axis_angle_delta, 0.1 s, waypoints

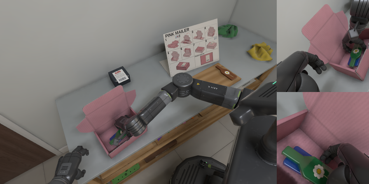R 590 75 778, 0 0 -100, 98 -20 0, 64, tips 15 7 124, 24 86 125, 6 86 125, -10 40 65, -22 39 57. L 584 308 941, 15 -21 -97, -55 79 -26, 50, tips 15 -15 124, 23 -79 125, 7 -79 125, -10 -40 66, -21 -39 59. Base. Camera 283 287 1561, 39 -49 -78, -84 -54 -8

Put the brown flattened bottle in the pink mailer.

right position: 0.0 0.0 2.1; rotation: 0.05 -0.04 1.00 0.5; gripper: 6.5; thumb: 0.0 0.0 0.0; index: 0.0 0.0 0.0; middle: 0.0 0.0 0.0; ring: 0.0 0.0 0.1; little: 0.0 0.0 0.2
left position: 0.0 0.0 0.0; rotation: 0.25 0.02 -0.97 0.9; gripper: 4.9; thumb: 0.0 0.0 0.0; index: 0.0 0.1 0.0; middle: 0.0 0.0 0.0; ring: 0.0 0.0 0.0; little: 0.1 0.0 0.0
base: 0.0 0.0 0.0
